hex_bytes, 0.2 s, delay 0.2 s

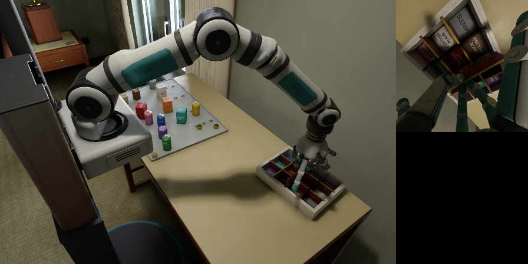R 382 707 649, 3 100 4, -64 -1 77, 5, tips 0 -5 146, 117 -38 125, 7 11 146, -7 11 146, -118 -38 124. Base. Camera 799, 0 64 77, 100 0 0

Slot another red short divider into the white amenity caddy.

7FF80182E7D182482DFFF800800800800800800800800800800800800800800800800800800
